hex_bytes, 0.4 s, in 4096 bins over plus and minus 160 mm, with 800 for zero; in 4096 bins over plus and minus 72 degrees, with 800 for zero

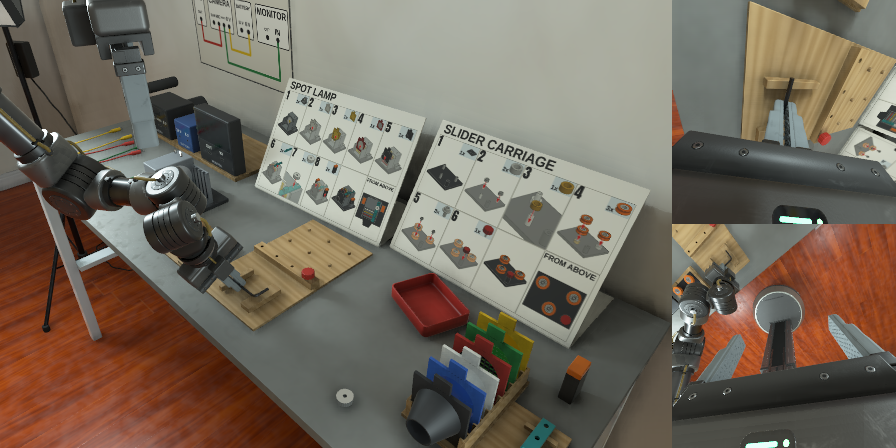R -209 204 519, 0 100 0, 40 0 -92, 110. L -196 654 778, 35 87 35, 62 -50 61, 4. Base. Camera 680, 0 55 83, 100 0 0

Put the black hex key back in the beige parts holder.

8008008008008008000008057E1842803809802D36800800800
